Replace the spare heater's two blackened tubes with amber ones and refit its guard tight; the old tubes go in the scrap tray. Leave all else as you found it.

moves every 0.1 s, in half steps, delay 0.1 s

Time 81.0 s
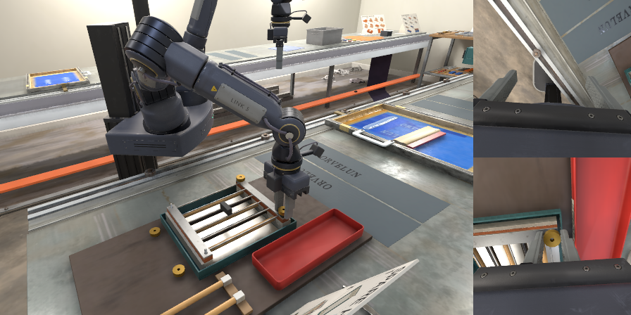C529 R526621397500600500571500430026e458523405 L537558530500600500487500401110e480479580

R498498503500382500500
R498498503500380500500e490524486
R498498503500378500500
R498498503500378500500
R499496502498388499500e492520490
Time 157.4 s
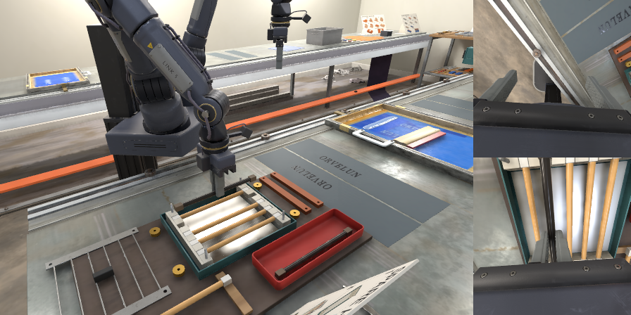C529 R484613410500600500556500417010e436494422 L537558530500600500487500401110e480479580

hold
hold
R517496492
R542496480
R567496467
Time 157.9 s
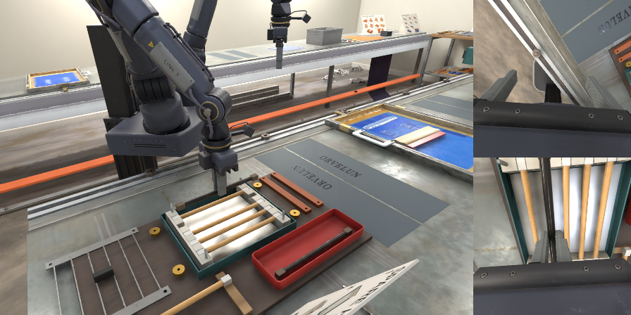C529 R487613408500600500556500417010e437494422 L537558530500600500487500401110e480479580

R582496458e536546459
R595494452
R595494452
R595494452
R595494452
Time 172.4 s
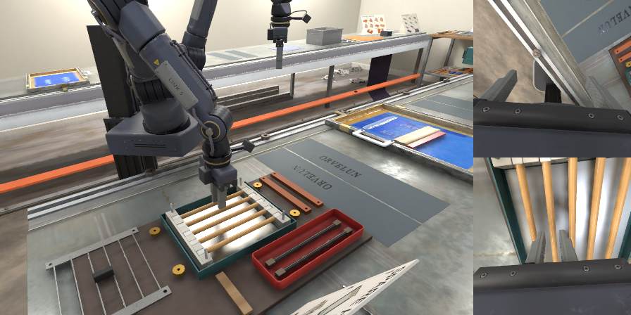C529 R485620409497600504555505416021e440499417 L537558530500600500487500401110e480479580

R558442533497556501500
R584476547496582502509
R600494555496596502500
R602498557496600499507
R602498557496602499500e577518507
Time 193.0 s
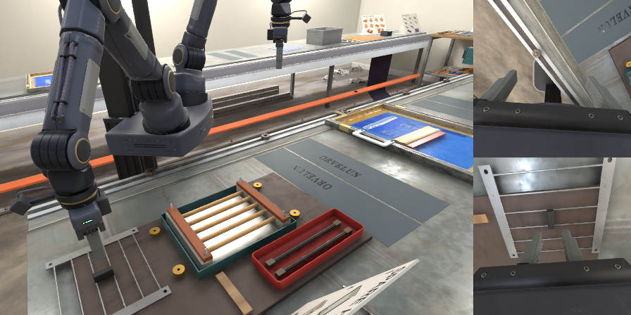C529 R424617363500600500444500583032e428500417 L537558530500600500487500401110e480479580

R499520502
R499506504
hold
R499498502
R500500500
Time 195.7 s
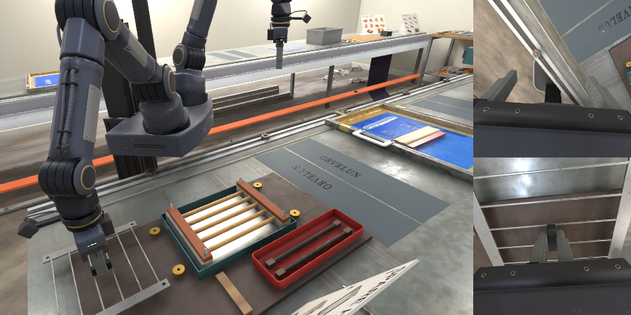C529 R424625362500600500444500583014e428506412 L537558530500600500487500401110e480479580

R499426502
R498440503
R497456501
R499478502
hold
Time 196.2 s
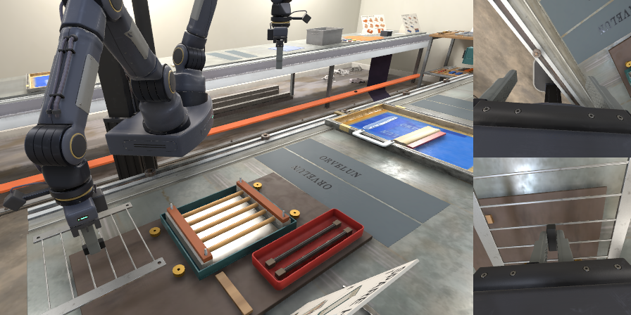C529 R424611362500600500444500583014e429498418 L537558530500600500487500401110e480479580

R498498503
hold
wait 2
R517496514498488499500
R539496528498472499500
R565494543500456500500
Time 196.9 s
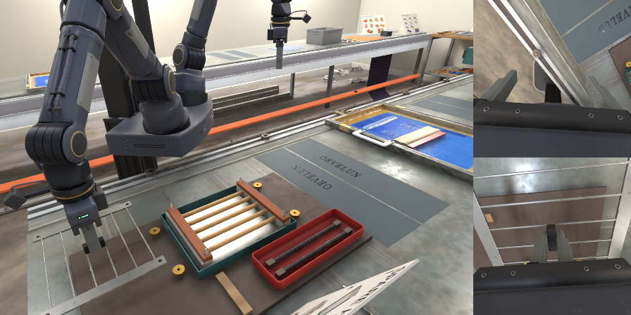C529 R425612363500600500441500581014e429498419 L537558530500600500487500401110e480479580

R584494555500442500500
R595492559500436500500e512476525
R594492561500436500500
R592494560500436500500
R596494562500434500500
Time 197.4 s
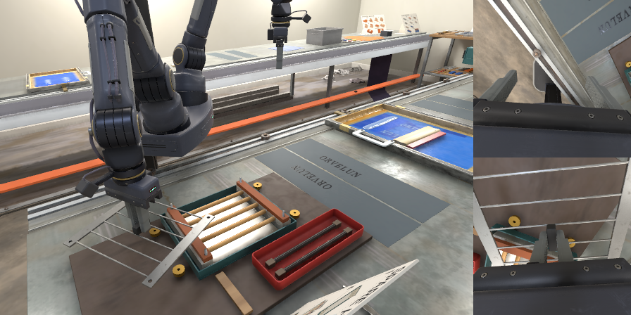C529 R447611376500600500409500541014e433492425 L537558530500600500487500401110e480479580

R597494563500434500500
R594494561500436500500
R594494561500436500500
R594494561501436498500
R584502555501442498500
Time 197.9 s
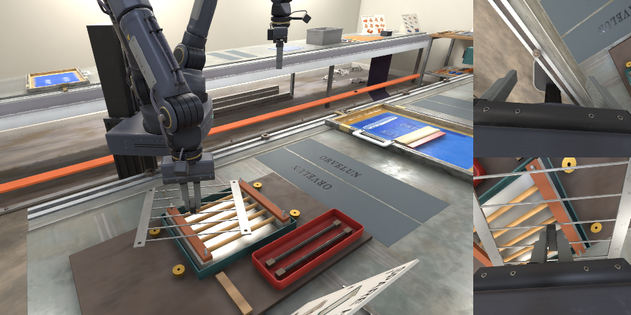C529 R474610392500600499402499480014e439490428 L537558530500600500487500401110e480479580

R569512545500452500500
R543520530500470500500e521522478
R519524515500486500500
R504516505
hold
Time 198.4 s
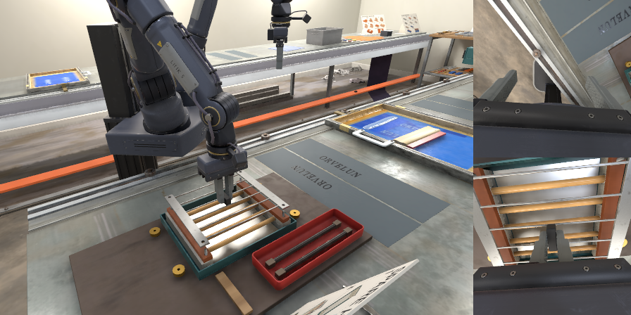C529 R489614402500600500416499445014e445494424 L537558530500600500487500401110e480479580

R498496503
hold
R499498502
R499506502
R498512503501498498500
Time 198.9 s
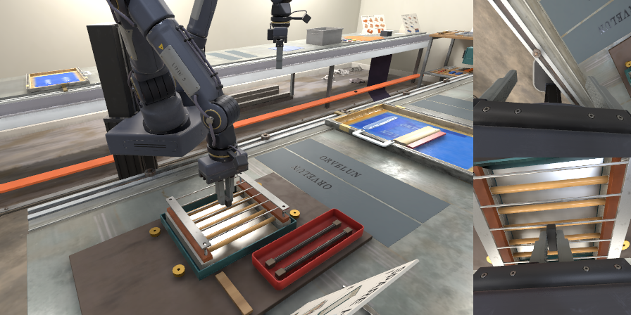C529 R490615402500600499417500445014e446495423 L537558530500600500487500401110e480479580

R498514503
R499512502500500500500
R499506502
hold
hold
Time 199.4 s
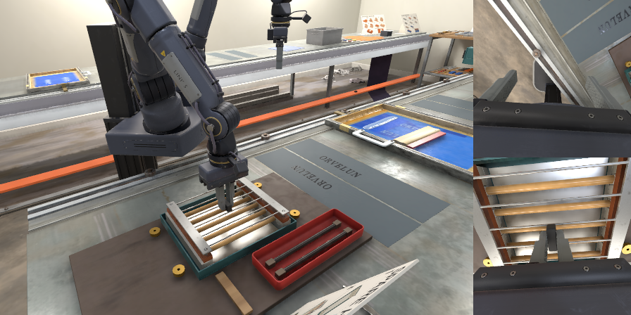C529 R490619402500600500417500444014e447497421 L537558530500600500487500401110e480479580

R498508503
R498518503
R499512502
R499502502
hold
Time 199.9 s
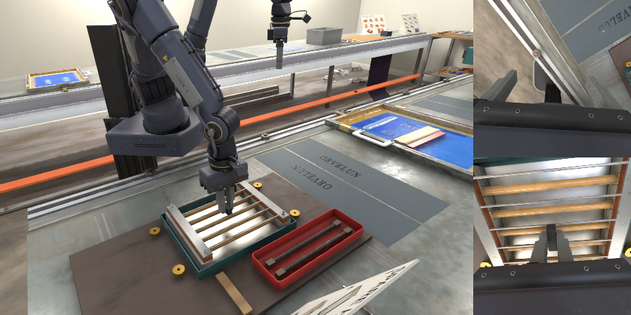C529 R490622402500600500417500444014e449498420 L537558530500600500487500401110e480479580

hold
R499500502500500500519
hold
hold
hold
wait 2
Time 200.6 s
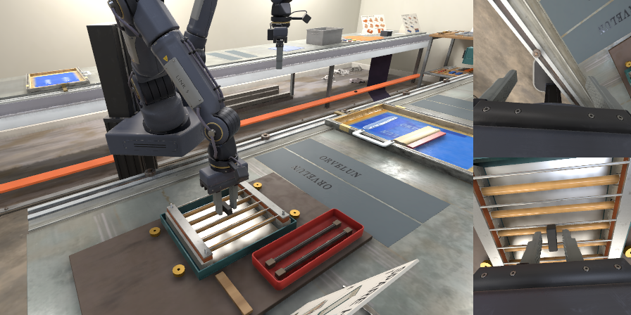C529 R490622402500600500417500444033e449498420 L537558530500600500487500401110e480479580

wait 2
R496474502
R493448500500494500500
R471436498500472500500
R442440493500446500503
R419462488500424500500
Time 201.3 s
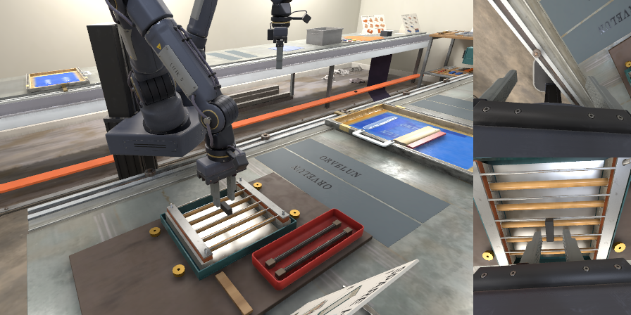C529 R487613402500600500422500437033e444493424 L537558530500600500487500401110e480479580

R406484487500410500504
R402496486500404500500
R404500486500404500500
R404502486500404500500
R406504487500406500500
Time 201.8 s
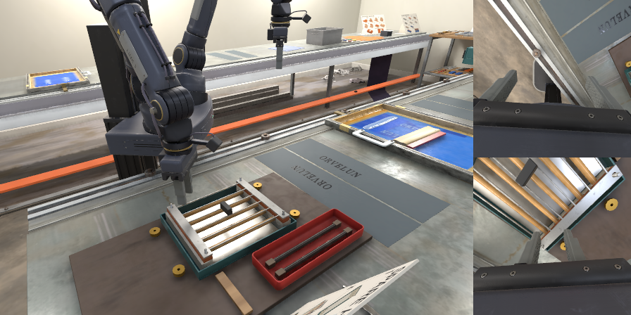C529 R461609397500600500500500400037e429486433 L537558530500600500487500401110e480479580

R411518487500414500500e463506498
R436546492500436500500
R462562497500462500500
R482556498
R494536501497496501500
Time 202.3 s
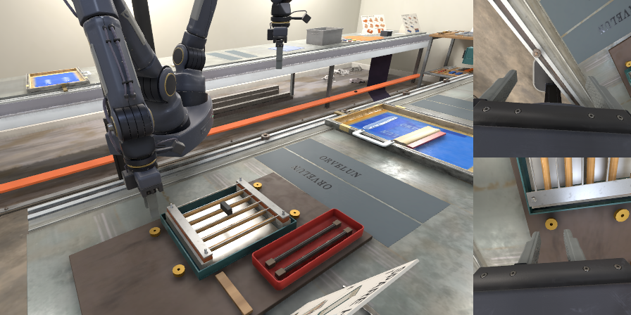C529 R444619395500600501555501417037e422493425 L537558530500600500487500401110e480479580

R501516503
hold
hold
R496514502500504500500
R496532502500506500500
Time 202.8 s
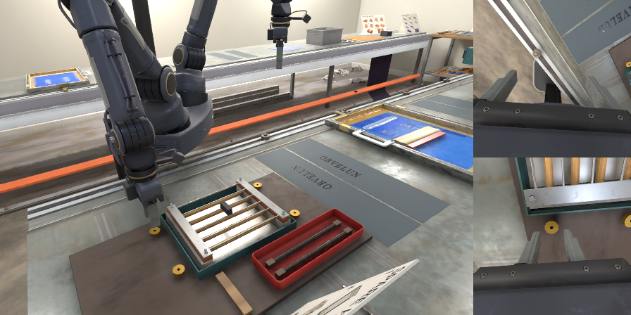C529 R444623395500600500556500417037e423494424 L537558530500600500487500401110e480479580

R498540503500508500500
R499536502
R499530502
R498524503
R498514503
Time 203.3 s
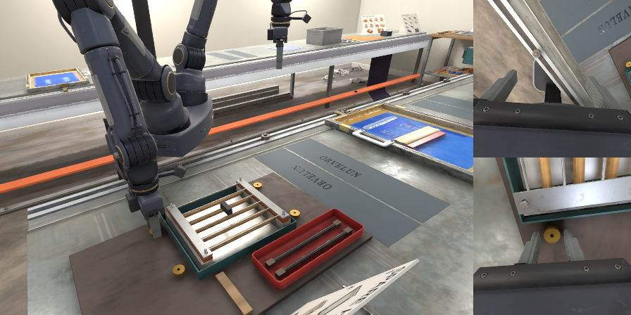C529 R444633395500600500552500414037e425502416 L537558530500600500487500401110e480479580

hold
hold
R499498502500502500464
hold
hold
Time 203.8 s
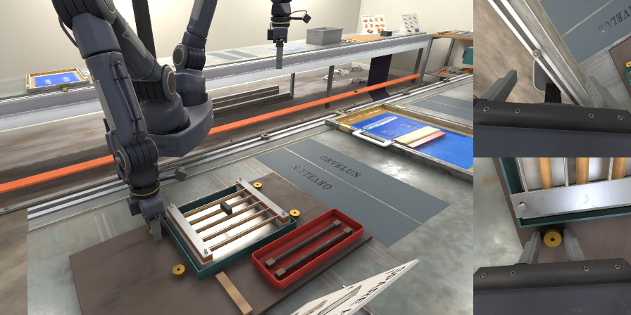C529 R444634395500600500551500414037e425502415 L537558530500600500487500401110e480479580

hold
hold
hold
hold
hold
R499476502
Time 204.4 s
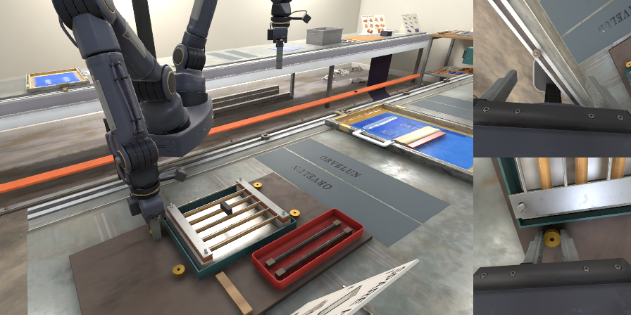C529 R444634395500600500551500414026e425502415 L537558530500600500487500401110e480479580

R497452501
R497430501
R501416503500496500500
R505414510500480500500
R510422518500458500500
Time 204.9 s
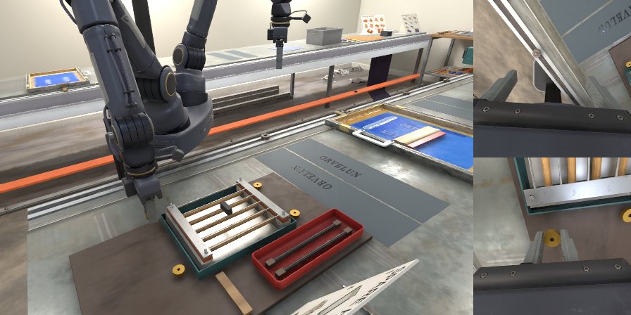C529 R444616395500600500556500417026e423489429 L537558530500600500487500401110e480479580

R519448526500432500500
R525472535501412498500
R526492536501404498500
R524498537500404500500e495498504
R523500534500412500500
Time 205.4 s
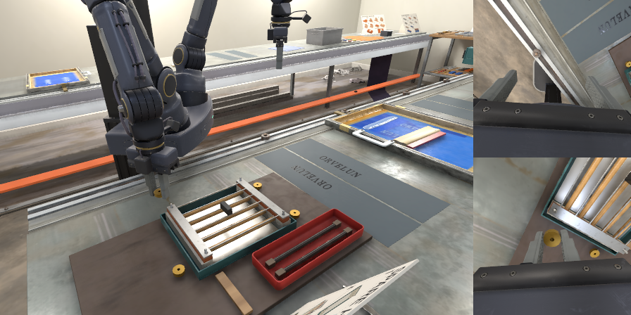C529 R450609404500600500598500481026e424484437 L537558530500600500487500401110e480479580

R518500528500428500500
R511500517500458500500
hold
hold
hold
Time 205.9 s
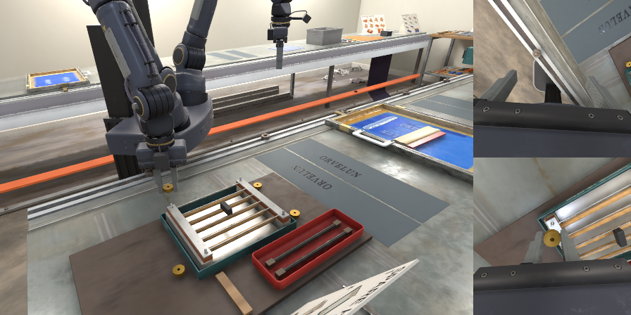C529 R453609407500600500599500515026e424484437 L537558530500600500487500401110e480479580

R499518502
R499536502
R498542503
R498536503
R499528502
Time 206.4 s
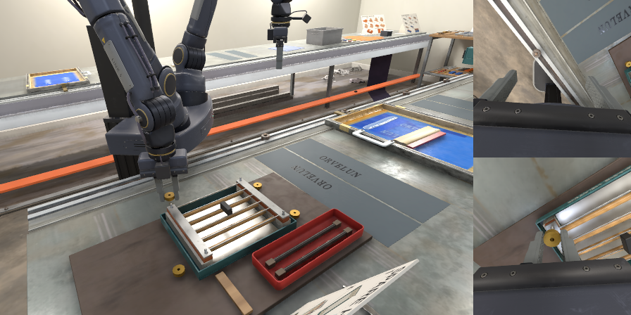C529 R453616407500600500599500514026e423488431 L537558530500600500487500401110e480479580

R499520502
R499516502
R498514503
hold
R498504503
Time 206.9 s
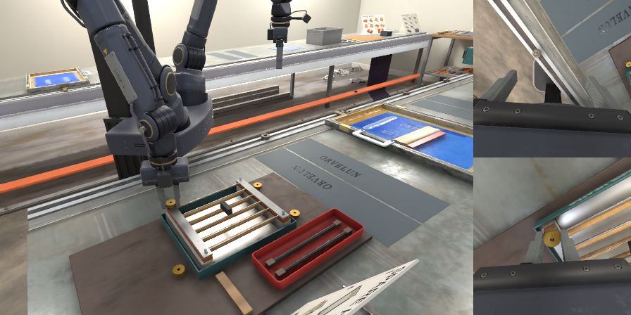C529 R453621407500600500599500515026e423493425 L537558530500600500487500401110e480479580

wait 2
R498504503500550500500
R498504503500600500500
R498504503500620500500
R499504502500622500500
R499504502500622500500
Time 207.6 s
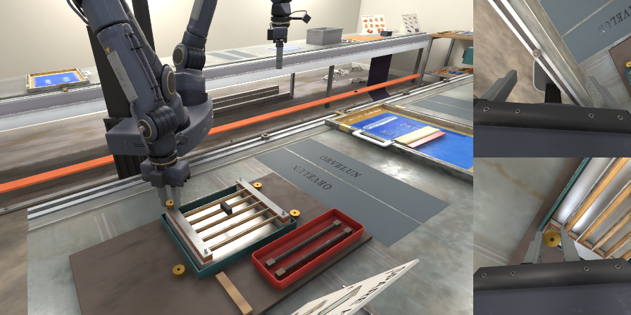C529 R453621407500600500591500459026e427492426 L537558530500600500487500401110e480479580

R499504502498622499500
R499504502500622500500e518498502
R499504502500624500500
R499504502500624500500
R499504502500622500500
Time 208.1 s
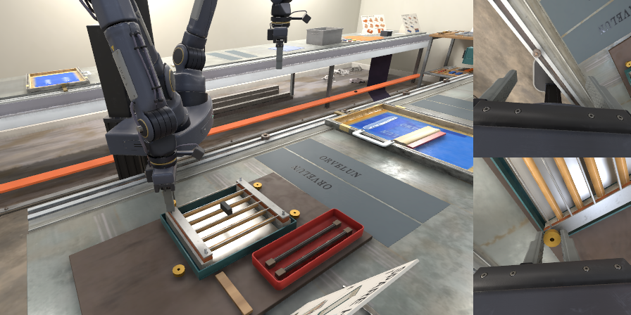C529 R453621407500600500491500400026e433490428 L537558530500600500487500401110e480479580

R499504502500620500500
R499504502500620500500
R499504502500622500500
R499504502500622500500
R499504502500622500500
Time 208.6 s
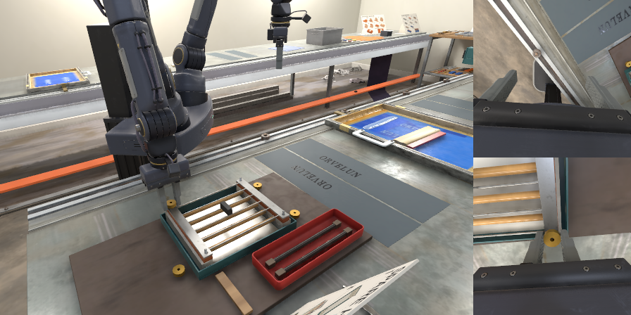C529 R453621407500600500411500454026e438489429 L537558530500600500487500401110e480479580

R499504502500620500500
R497504501500622500500
R497504501500620500500e522502500
R497504501500622500500
R497504501500624500500
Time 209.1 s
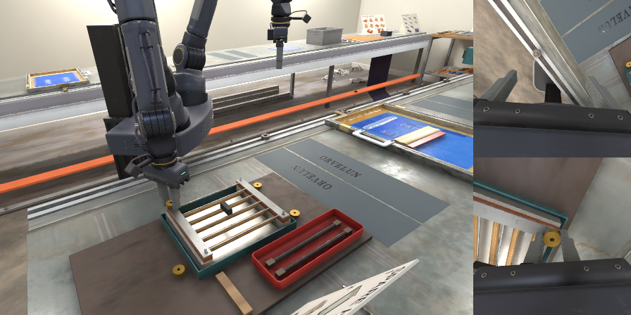C529 R453621407500600500427500569026e446489431 L537558530500600500487500401110e480479580

R497504501500620500500
R497504501500612500510
R497504501500572500509
R497504501500528500500
hold
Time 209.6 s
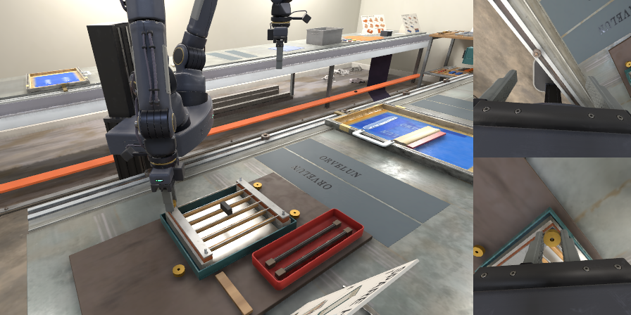C529 R453622407500600500506500600026e451489432 L537558530500600500487500401110e480479580

hold
hold
R499496504500492500500
R499496504500454500500
R499498502500410500500
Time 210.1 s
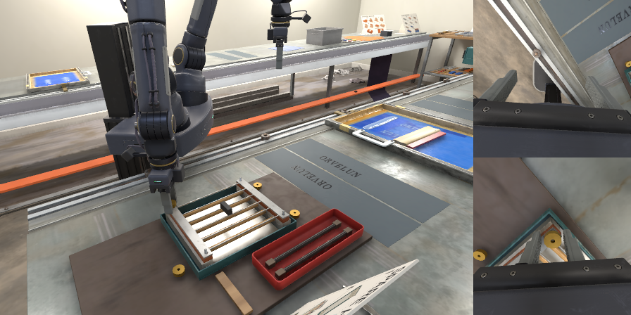C529 R453622407500600500500500600035e450489432 L537558530500600500487500401110e480479580

R497498501500390500500
R499498502500388500500
R499498502500386500500
R499498502500386500500e468502491
R499498502500384500500
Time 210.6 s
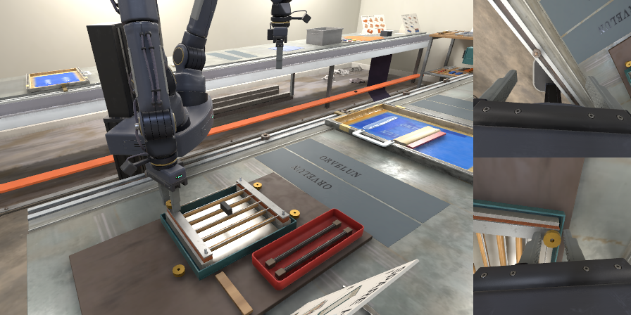C529 R453622407500600500414500551035e443489430 L537558530500600500487500401110e480479580

R496498502500388500500
R499498502500386500500
R499498502500384500500
R499498502500384500500
R498498503500386500500
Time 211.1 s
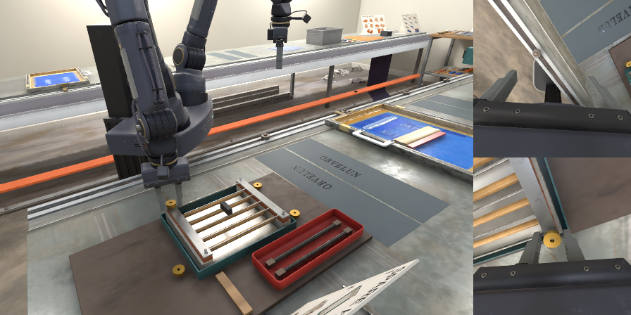C529 R453622407500600500413500450035e437489428 L537558530500600500487500401110e480479580

R498498503500384500500
R499498502500388500500
R499498502500386500500
R499498502500384500500
R498498503500388500500
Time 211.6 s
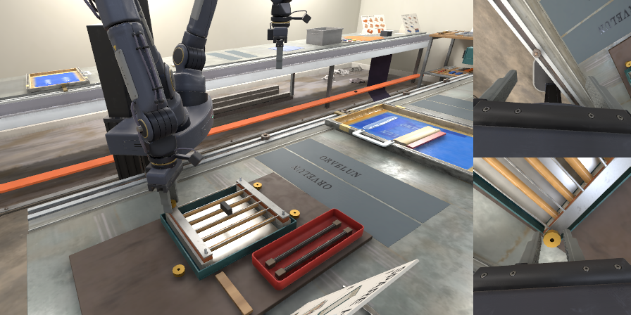C529 R453622407500600500493500400035e433490427 L537558530500600500487500401110e480479580

R498498503500384500500
R497498501500388500500
R497498501500386500500e471508493
R499498502500384500500
R499498502500394500465
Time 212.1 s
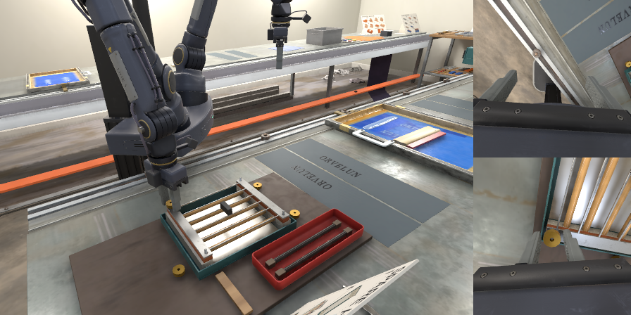C529 R453622407500600500589500454035e426492426 L537558530500600500487500401110e480479580

R499498502500432500500
R499498502500474500500
hold
hold
hold
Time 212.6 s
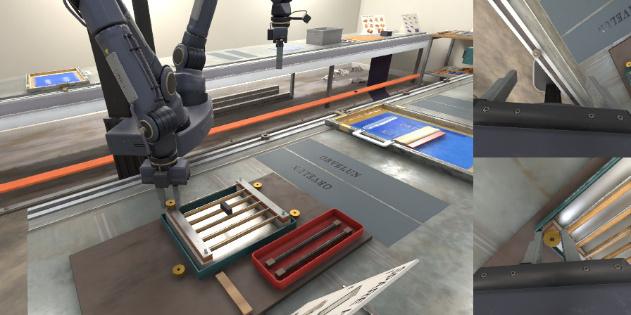C529 R453622407499600500600501494026e424492425 L537558530500600500487500401110e480479580

R498498503499510497500
R498498503498550499500
R498498503500594500500
R498498503500616500500
R498498503500622500500
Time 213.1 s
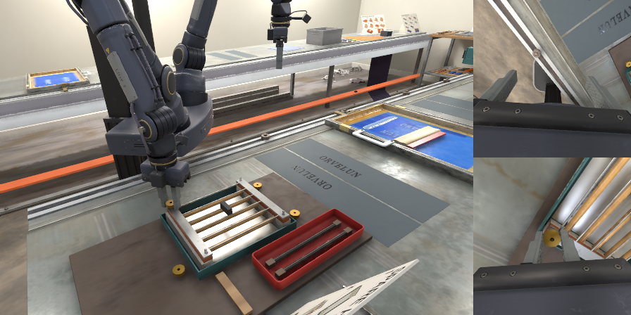C529 R453622407500600500591500459026e426492426 L537558530500600500487500401110e480479580

R499498502500620500500
R499498502500618500500
R499498502500620500500
R499498502500620500500
R499498502500620500500e515496503
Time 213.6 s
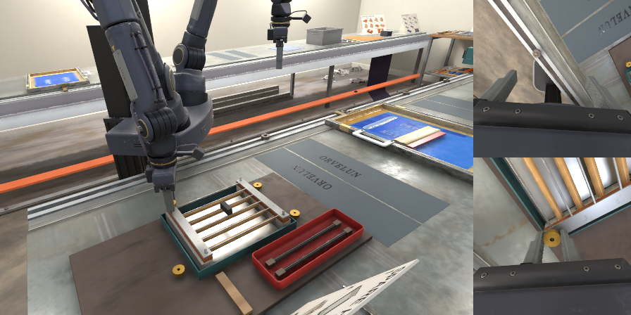C529 R453622407500600500491500400026e434490428 L537558530500600500487500401110e480479580

R499498502500618500500
R499498502500620500500
R499498502500620500500
R499498502500620500500
R499498502500620500500
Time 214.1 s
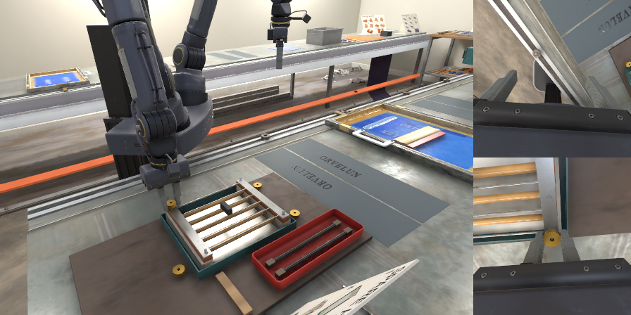C529 R453622407500600500411500454026e438489428 L537558530500600500487500401110e480479580

R497498501500620500500
R497498501500620500500
R497498501500620500500
R497498501500620500500
R497498501500620500500e520500506
